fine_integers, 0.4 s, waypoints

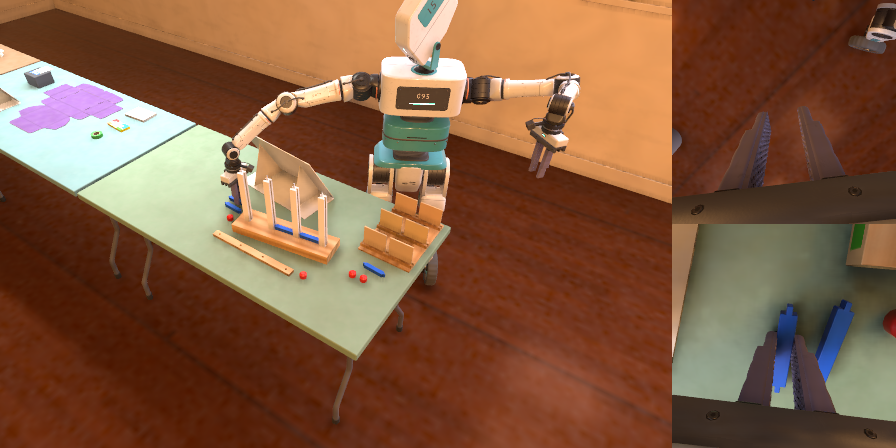R 248 -764 16, 0 0 -100, 90 -43 0, 17. L 429 400 363, 0 0 -100, -92 -39 0, 32. Base. Camera 1855 -226 1334, -75 -5 -66, -7 100 1
24825,-76366,1594,26566,16724,-64,1675,42943,40025,36332,26199,-17325,-19,3175,0,0,0

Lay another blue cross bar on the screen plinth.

24865,-76392,15681,26461,16891,19,0,42943,40025,36333,26199,-17325,-18,3175,-17,1,-1
